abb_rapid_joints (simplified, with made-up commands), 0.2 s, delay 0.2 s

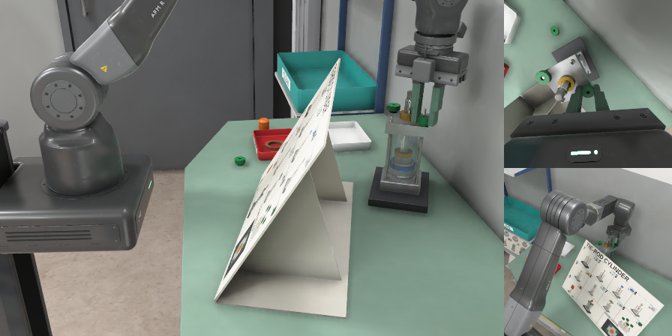R joints -3 51 54 0 75 133, 702 -29 177, 0 0 -100, 77 -64 0, 21. Torso joints 502. Base. Camera 373 -956 531, 1 90 -44, 100 -2 -2
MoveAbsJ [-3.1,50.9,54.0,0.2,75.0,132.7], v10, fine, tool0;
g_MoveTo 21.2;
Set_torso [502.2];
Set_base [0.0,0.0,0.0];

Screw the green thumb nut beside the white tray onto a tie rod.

MoveAbsJ [-3.1,50.9,54.0,0.2,75.2,114.3], v10, fine, tool0;
g_MoveTo 36.2;
Set_base [0.1,0.1,0.0];
